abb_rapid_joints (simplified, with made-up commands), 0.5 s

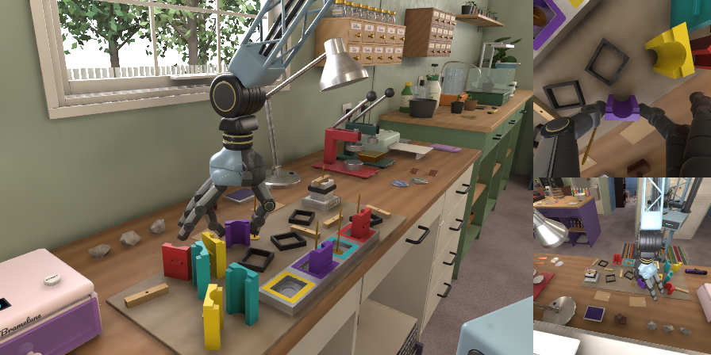R joints -5 43 17 100 -17 38 -46, 726 206 57, 1 2 -100, 24 97 2, 48, tips 0 -37 176, 30 113 166, 0 34 178, -30 113 166. Torso joints 471. Camera 32 463 415, 86 -40 -32, -42 -91 1
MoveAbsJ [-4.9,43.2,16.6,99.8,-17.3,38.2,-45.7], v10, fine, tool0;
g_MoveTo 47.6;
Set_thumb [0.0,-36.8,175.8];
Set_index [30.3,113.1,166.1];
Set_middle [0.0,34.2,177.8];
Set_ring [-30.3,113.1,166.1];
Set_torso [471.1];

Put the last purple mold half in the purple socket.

MoveAbsJ [2.1,33.9,22.8,108.4,-18.1,40.3,-59.4], v200, fine, tool0;
g_MoveTo 32.9;
Set_thumb [0.0,-31.3,174.6];
Set_index [30.3,99.1,174.0];
Set_middle [0.0,26.6,176.0];
Set_ring [-30.3,99.0,174.0];
